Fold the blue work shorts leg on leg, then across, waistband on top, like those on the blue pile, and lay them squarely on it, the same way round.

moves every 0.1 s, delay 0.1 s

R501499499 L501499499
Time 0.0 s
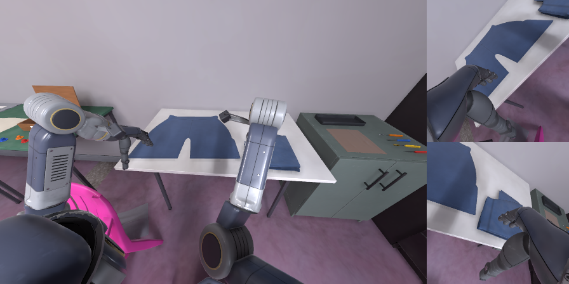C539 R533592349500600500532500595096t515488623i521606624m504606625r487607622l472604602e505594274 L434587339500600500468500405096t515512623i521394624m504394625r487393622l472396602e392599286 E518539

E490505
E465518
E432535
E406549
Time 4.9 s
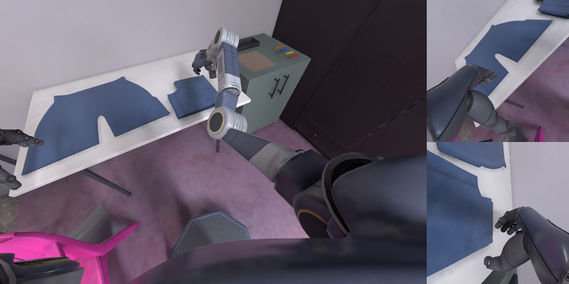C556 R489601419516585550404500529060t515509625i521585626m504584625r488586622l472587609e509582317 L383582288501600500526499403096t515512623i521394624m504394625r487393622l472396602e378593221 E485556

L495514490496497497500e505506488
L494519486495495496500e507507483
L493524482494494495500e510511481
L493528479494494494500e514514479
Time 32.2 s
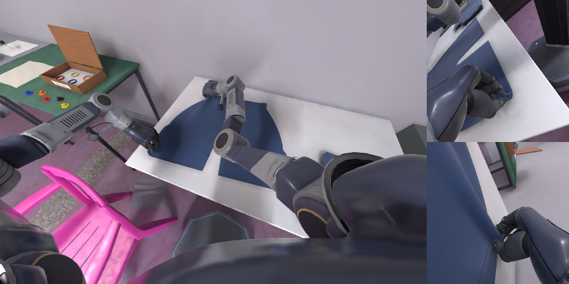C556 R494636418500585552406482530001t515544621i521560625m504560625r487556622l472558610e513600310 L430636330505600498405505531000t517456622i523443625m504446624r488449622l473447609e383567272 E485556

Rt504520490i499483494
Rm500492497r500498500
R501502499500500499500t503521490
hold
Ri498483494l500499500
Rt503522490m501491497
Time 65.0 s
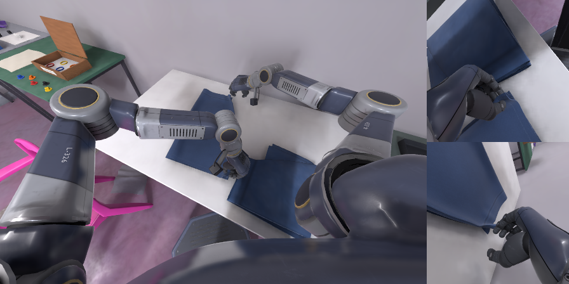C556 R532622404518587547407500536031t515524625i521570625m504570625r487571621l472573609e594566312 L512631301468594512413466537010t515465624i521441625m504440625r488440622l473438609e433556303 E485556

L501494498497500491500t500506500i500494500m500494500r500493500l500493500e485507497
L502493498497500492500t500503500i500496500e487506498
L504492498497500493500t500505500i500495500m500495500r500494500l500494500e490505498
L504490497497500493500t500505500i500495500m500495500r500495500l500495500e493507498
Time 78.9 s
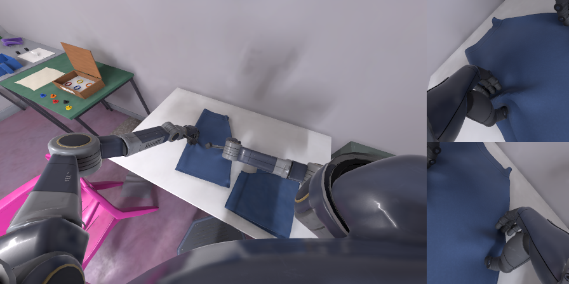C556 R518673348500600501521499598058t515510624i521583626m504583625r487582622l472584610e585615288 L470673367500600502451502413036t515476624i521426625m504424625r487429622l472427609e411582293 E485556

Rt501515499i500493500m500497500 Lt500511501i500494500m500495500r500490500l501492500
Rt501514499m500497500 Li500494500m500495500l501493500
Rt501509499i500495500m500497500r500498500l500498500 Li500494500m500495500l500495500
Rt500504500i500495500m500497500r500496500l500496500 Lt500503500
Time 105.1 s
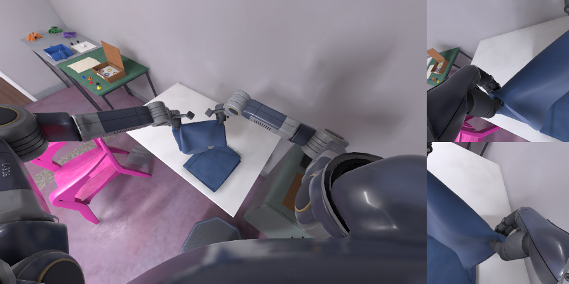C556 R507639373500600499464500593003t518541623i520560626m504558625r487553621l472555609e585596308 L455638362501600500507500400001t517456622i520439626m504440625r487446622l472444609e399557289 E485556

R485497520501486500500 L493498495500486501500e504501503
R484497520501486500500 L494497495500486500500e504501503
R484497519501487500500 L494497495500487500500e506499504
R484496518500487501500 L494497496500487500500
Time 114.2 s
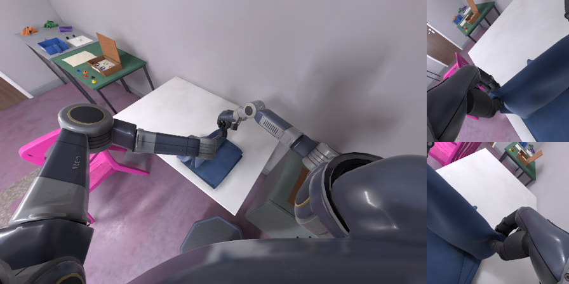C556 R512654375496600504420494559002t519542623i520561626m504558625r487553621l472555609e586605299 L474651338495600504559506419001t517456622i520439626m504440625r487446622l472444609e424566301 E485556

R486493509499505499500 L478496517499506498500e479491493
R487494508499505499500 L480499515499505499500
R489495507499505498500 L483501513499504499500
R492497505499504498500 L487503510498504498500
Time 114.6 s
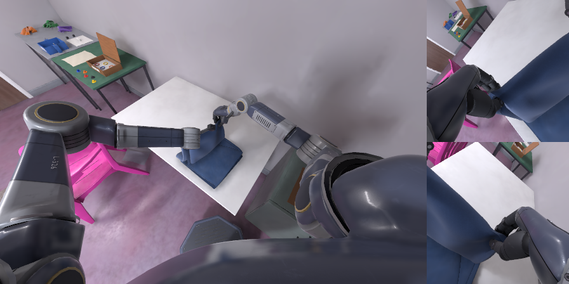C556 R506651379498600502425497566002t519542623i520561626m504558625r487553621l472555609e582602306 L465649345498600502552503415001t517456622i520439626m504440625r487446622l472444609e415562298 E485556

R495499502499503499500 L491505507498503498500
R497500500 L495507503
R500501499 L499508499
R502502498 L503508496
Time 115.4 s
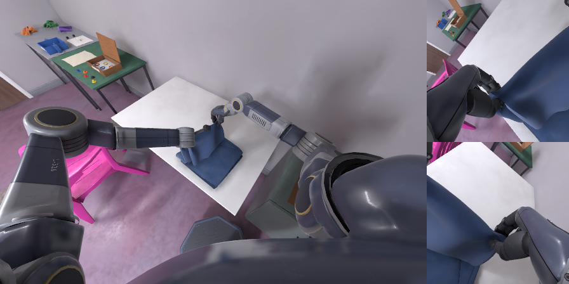C556 R505652380500600501427499568003t519542623i520561626m504558625r487553621l472555609e580601307 L463655347500600500550500414001t517456622i520439626m504440625r487446622l472444609e413566297 E485556

R510503492501494501500e508502493 L517501483502494502500
R510503491501494502500e509502492 L518501482502494501500
R511503490502494502500 L518501483502494501500
R511504490502494501500 L518502482501494502500e524507506
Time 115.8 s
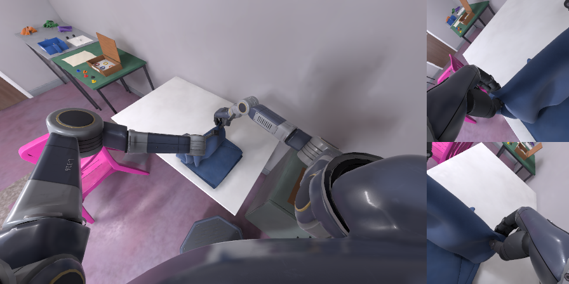C556 R509654377497600503421496562002t519542623i520561626m504558625r487553621l472555609e584603303 L470656341497600503557504418001t517456622i520439626m504440625r487446622l472444609e420569299 E485556

R511505490502495501500 L518503482501495502500
R511505489501495502500 L518505483501495502500
R511505489501496502500 L517506484501495502500
R511506489502497502500 L516506486502497502500
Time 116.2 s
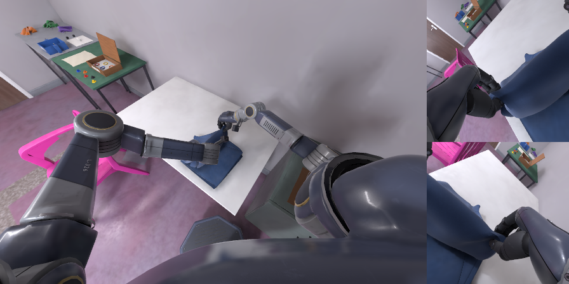C556 R514656373494600505417492555002t519542623i520561626m504558625r487553621l472555609e587606297 L478658334494600505564508423001t517456622i520439626m504440625r487446622l472444609e430573301 E485556

R510505490502497502500 L514506487502498502500
R506502493 L508504491
hold
R499499499
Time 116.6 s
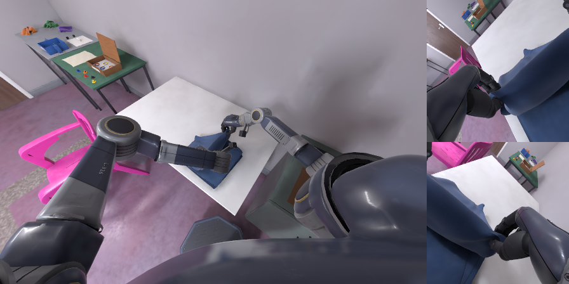C556 R517659370491599507415489551002t519542623i520561626m504558625r487553621l472555609e589609291 L484660329491599507566511426001t516456622i520439626m504440625r487446622l472444609e437577302 E485556

hold
hold
hold
hold
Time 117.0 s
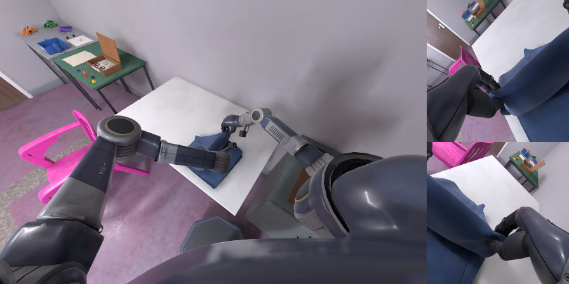C556 R518659370491599507415489551002t519542623i520561626m504558625r487553621l472555609e589609291 L484660329491599507566511426001t516456622i520439626m504440625r487446622l472444609e438577301 E485556

hold
R503503496501500501500 L503502496501500501500e510499501
R507507493502500502500 L507505493502500503500e516503500
R510509490503500503500 L510508490503500503500e518510498
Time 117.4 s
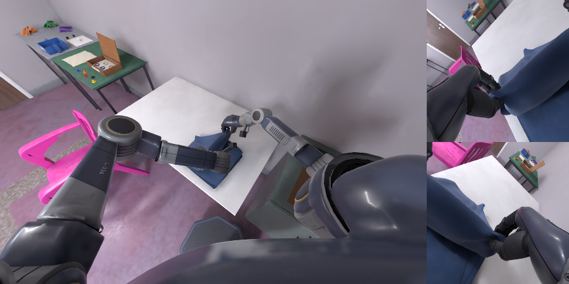C556 R518660369491599508415488551002t519542623i520561626m504558625r487553621l472555609e589610290 L484661329491599507566512426001t516456622i520439626m504440625r487446622l472444609e439577302 E485556

R512510488503500504500 L512510488503499503500e521512497
R513513487503500504500 L513512487504499504500
R514515487503500504500 L513514487504500504500
R514517487503500504500i500480492 L514516487503500504500
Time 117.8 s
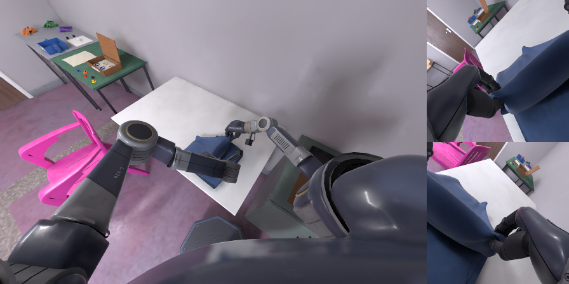C556 R523665365485598512416481550002t519542623i520561626m504558625r487553621l472555609e589615280 L489666325485598512566519427001t516456622i520439626m504440625r487445622l472444609e448582300 E485556

R514518487504500504500 L514517486503500505500
R513519488504500504500e493510479 L513517487504500504500
R512518488503500504500l501499501 L512517488504500504500
R511517489503500504500 L511517489504500504500
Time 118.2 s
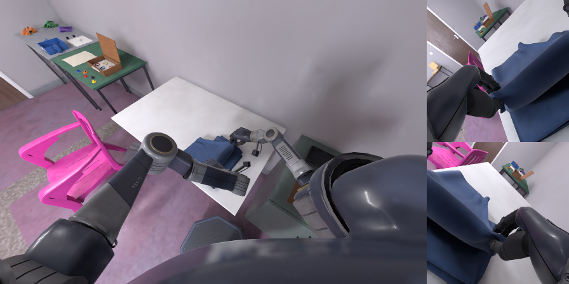C556 R529673361479596518417473549002t520542623i523560626m504558625r487553621l472555609e587621268 L495673320479596517564527428001t516456622i520439626m504440625r487445622l472444609e460589296 E485556

R510517489504500504500 L511516489504500504500
R510515491503500504500 L510515491503500504500e524512484
R509514492503499504500 L508514492503500503500e522510485
R508513493503499503500 L507513492503500503500
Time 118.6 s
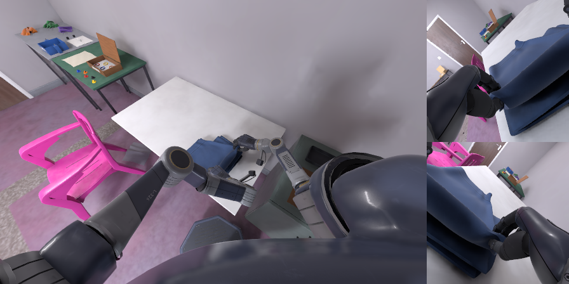C556 R534681357473594522419465548002t520542623i523560626m504558625r487553621l473554610e581625261 L500681316472593522562535430001t516455622i520439626m504440625r487445622l472444609e470596289 E485556

R506511493502500502500r500499500 L506511493502500502500
R504508494 L505509494501501501500
R503506495501500501500 L503506496501501501500
L501503497
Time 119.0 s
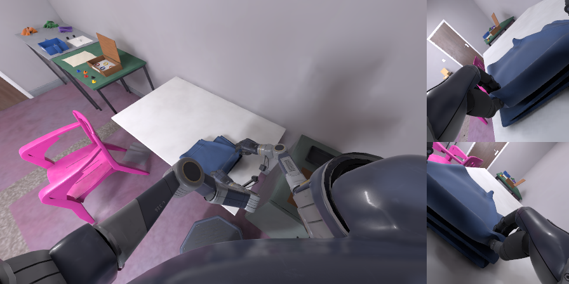C556 R537686354469592525421461546002t520542623i524560626m504558625r487552621l473554610e578627259 L503686314469592525561540431001t516456622i520439626m504440625r487445622l472444609e477600283 E485556

hold
hold
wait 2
R499500499
hold
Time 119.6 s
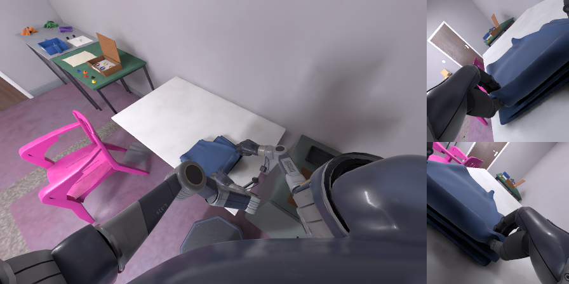C556 R537687354468591526421460546002t520542623i524560626m504558625r487552621l473554610e578627259 L503687313469591526560540431001t516456622i520439626m504440625r487445622l472444609e478601282 E485556

R499499499
hold
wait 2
R501502498501500501500 L502502497501500501500
R503505496502500503500 L503505496503500503500
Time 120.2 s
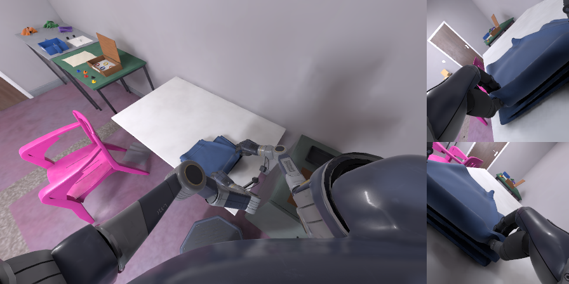C556 R537687354468591526421460546002t520542623i524560626m504558625r487552621l473554610e577627259 L503687313469591526560540431001t517456622i520439626m504440625r487445622l472444609e478601282 E485556

R503505495503500503500 L503505495503499503500
R503505496503500503500 L503504495502499503500t502480490i500517494m500508497
Rt498519492i497484495m500493497r500501500l500502500 L502503496501500502500t501486494i500513496m500506498
R501501498t496504499i497493498m500498499r500505500l500505500 L500503498t500488495i500512496
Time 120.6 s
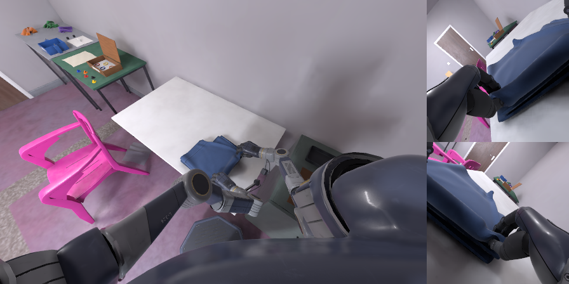C556 R538689353464589529423454544003t520542623i524560626m504558625r487552621l473554610e575628258 L505689312464589529559546433001t517456622i520439626m504440625r487445622l472444609e483603276 E485556

R500501498500500500500t495494501i498498499m500501500r500507500 Lt500493497i500510497m501505498r500499499l500499500
R500501499t495493501i499499499r501507500l500505499 Lt499502500i500505498m500502499r500497499l500496500
Rt496494501i499499499l500504500 Lt498508502i500502500m500501500r500495500l500495500
Rt497494500i499502499m500503499r500504500l500506500 Lt498511502i500499500m500498500r500493500l500493500
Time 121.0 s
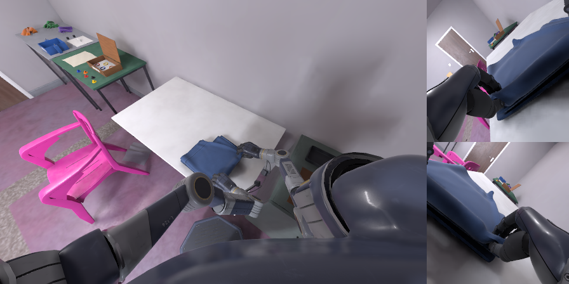C556 R538690353464588529423454544009t516535624i521560626m504560626r487558621l473559609e575628259 L505689312464588529558546433004t517458623i521439626m504440626r487444621l472443609e483604275 E485556

Rt498495500 L500499498501500500500t498511502i500498500
R500499498t499495500i500504500m500504500r500503500l500504500 Lt499511501i500498499m500497499l500496500
R500498498t501498499i500505500m500503500r500503500l500504500 L500499498t499511500i500496499m500496499r500496500l501496500
R500498498t501498500i500505501m500504501r500505500l500505500 L500499498t500509500i500497500m500497500
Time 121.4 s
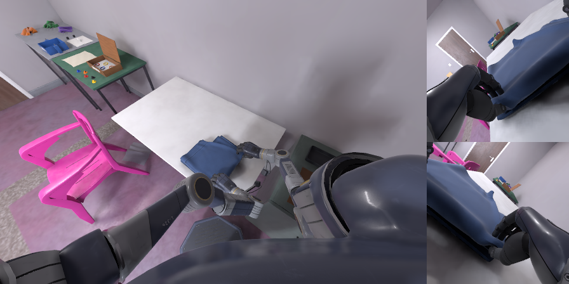C556 R539690353464588529423454544019t514529625i521562625m504563625r487562621l473565609e575628258 L505689312464588530558547433015t515468625i521438625m504438625r487438621l472436609e483604274 E485556

R501498499t501498500m500504500 L499498497t500509499i500496500m500496500r500495500l500495500
R501498499t501496500i500504500m500505500r500505500l500505500 L499498496t501509500i500495501m500495501r500495500l500495500
R501498499r500504500 L499498497t501504500i500495500m500495500r500495500l500495500
R501498499 L498498496i500494500m500494500r500494500l500495500
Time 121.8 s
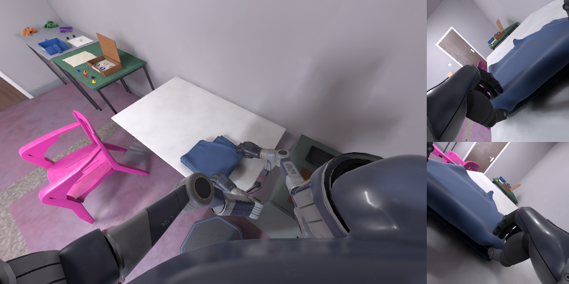C556 R539689353464588529423454544026t515526624i521567626m504568625r487568621l473570609e575628258 L505689311464588530558547433031t514479624i521433625m504433625r487433621l472430609e483604275 E485556

R502498500t500496500i500504500m500504500r500504500l500504500 L497498495t500498500l500496500
R502498500t500496500i500504500m500504500r500504500l500504500 L497498495t500499500i500496500m500496500r500496500l500496500
R501498500t500496500i500504500m500504500r500504500l500504500 L497499495
R501498500 L498499495t500501500
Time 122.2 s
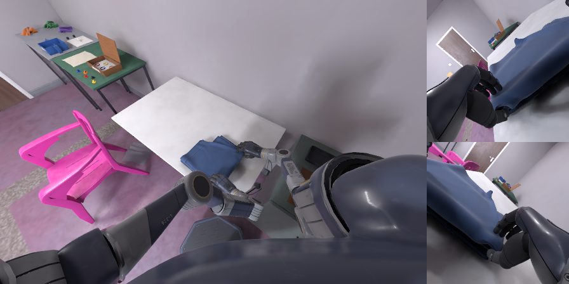C556 R540689353464588529423454544035t515522624i521572625m504572625r487573621l473575610e576628259 L504688310464588530558547433038t515480624i521427625m504427625r487427621l472425609e482604276 E485556

L498499496
hold
hold
hold
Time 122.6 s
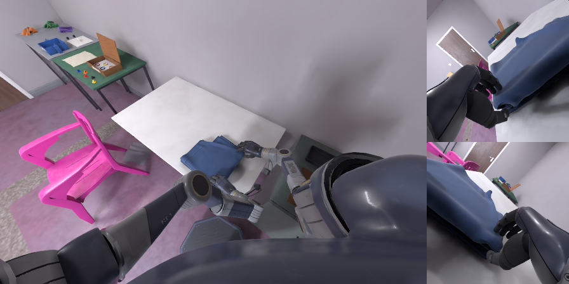C556 R541688353464588529423454544039t515520624i521574625m504574625r487575621l473576609e576628259 L504688308464588530558547433040t515480624i521426625m504426625r487425621l473424609e482604276 E485556

R501497498t500497500i500502500m500502500r500502500l500502500 L500498497t500502500i500498500m500498500r500498500l500498500
R503495497t500496500i500504500m500504500r500504500l500504500e504498497 L501496495t500504500i500496500m500496500r500496500l500496500
R505493495t500496500e506497496 L503493494499500499500l500496500
R506491495499501499500t500496500i500504500m500503500r500503500l500503500 L504491493t500504500i500497500m500497500r500496500l500496500
R506487495498500497500t500497500i500503500m500503500r500503500l500503500 L504488492498500498500t500503500i500497500m500497500l500497500
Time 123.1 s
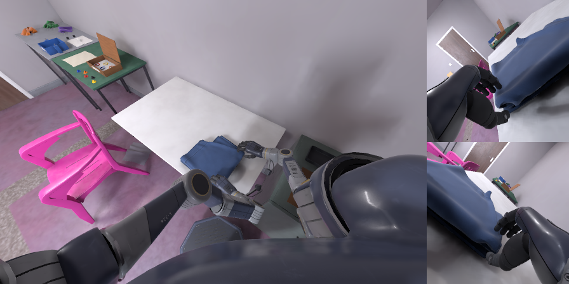C556 R542687352464588529423454544046t515517624i521577625m504577625r487578621l473580610e577627257 L505687307464589529558546433046t515483624i521423625m504423625r487422621l472420609e482603277 E485556

R507484495497500496500t500496500i500504500m500503500r500503500l500504500 L504484492497500496500t500504500i500496500m500497500r500497500l500497500
R506480495496500496500i500503500m500504500r500504500l500504500 L504481493496500495500i500496500m500496500r500497500l500497500e493485517
R505477495496500495500t500496500i500503500l500503500 L503478493496500495500t500503500i500497500r500497500l500497500
R505475496496500494500t500496500i500503500m500503500r500504500l500503500 L502475494496500495500t500504500i500497500m500496500r501496500l500497500
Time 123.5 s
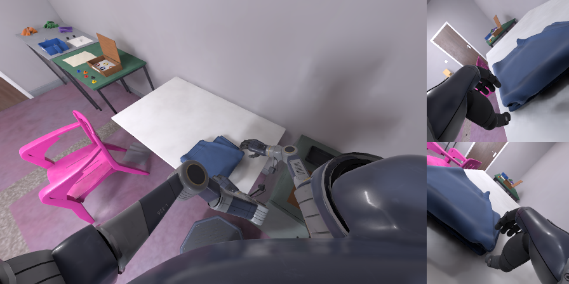C556 R545680351468591526421460546054t515513624i521581625m504581625r487582621l472584610e581626254 L507680304469592526561540431054t515487624i521419625m504419625r487419621l472416609e479598283 E485556

R503473497496500495500i500503500m500503500 L501472495496500495500i500497500l500497500
R501471498496500495500t500497500i500504500m500504500r500504500l500502500e520487504 L500471495496500495500t500504500i500496500m500496500r500496500l500497500
R501470499496500495500t500497500l500502499 L499471496496500495500r500497500l500497500
R500470500496499495500t500496500i500504500m500504500r500504500l500503499 L498471498496500495500t500504500i500496500m500496500r500496500l501499500e486481515
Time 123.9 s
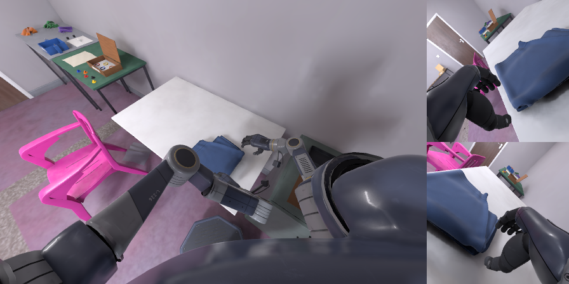C556 R547669350476595520418470549061t515509624i521585625m504585625r487586621l472588610e588621253 L508669301476595520563531429061t515491624i521415625m504415625r488415621l472412609e473592290 E485556

R499470500496500495500l500503499 L497471498496500495500r500497500l500498499
R499471500496500496500t501496500i500504500m500504500r500504500l500504499 L497472498496500496500t501504500i500496500m500496500r500496500l500497499
R500474500497500497500 L497474498497499497500t501504500r500497500l500496499
R499478500498500497500t500497500i500503500m501503500r500503500l500502499 L498478498498499497500i500497500m500497500r500497500l500495498e495483507
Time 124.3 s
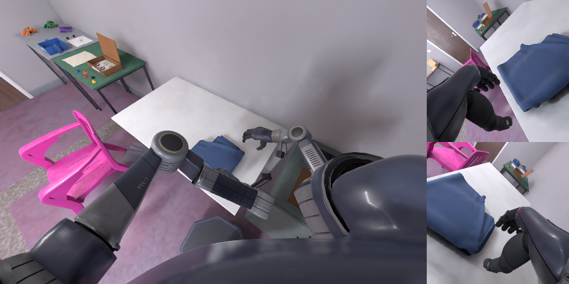C556 R548656350483598513416479550069t515505624i521589625m503589625r487590621l472592608e596615257 L508656301484598514565521427069t515495624i521411625m504411625r488410622l473411609e466584296 E485556

R499482499499500498500t500498500 L499482498498500498500t500502500e500477507
R499486498499500499500m500501500 L500488499e501481505
R500491499 L500492499e503488502
R500495499 Le502493501
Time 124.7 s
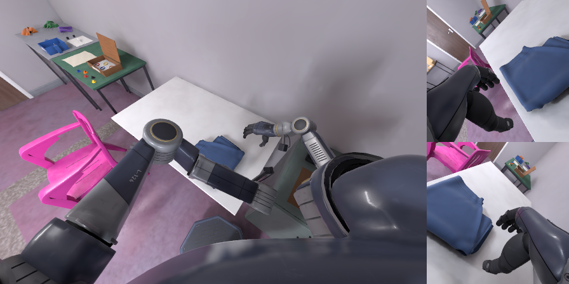C556 R548648350487599511415483551075t515502624i521592625m504592625r487592621l472593607e599611260 L507648300487598511566517427075t515498624i521408625m504408625r488408622l473409608e465577299 E485556

hold
L499499499
hold
hold
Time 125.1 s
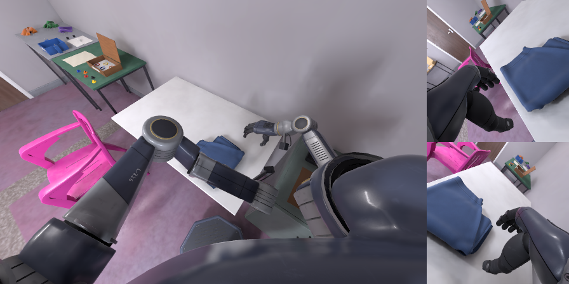C556 R548647350487599511415483551075t515502624i521592625m504592625r487592621l472593607e600611260 L507647300486598511566517427075t515498624i521408625m504408625r488408622l473409608e465575299 E485556

hold
hold
hold
hold
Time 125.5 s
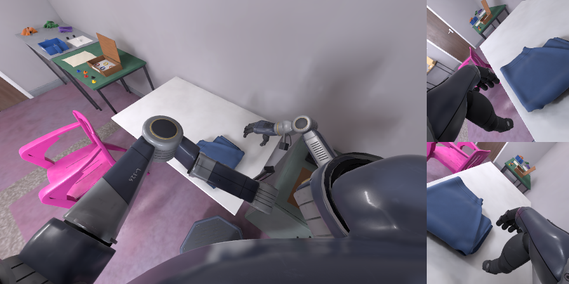C556 R548647350487599511415483551075t515502624i521592625m504592625r487592621l472593607e600611260 L507647300486598511566517427075t515498624i521408625m504408625r488408622l473409608e465575299 E485556

hold
hold
hold
hold
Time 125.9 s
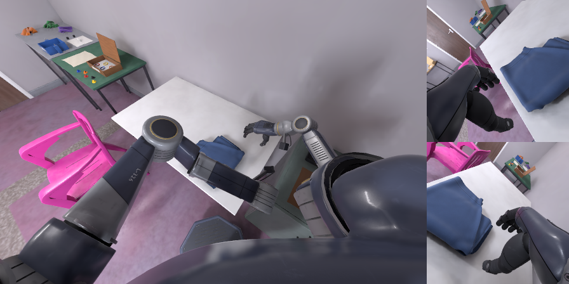C556 R548647350487599511415483551075t515502624i521592625m504592625r487592621l472593607e600611260 L507647300486598511566517427075t515498624i521408625m504408625r488408622l473409608e465575299 E485556

done
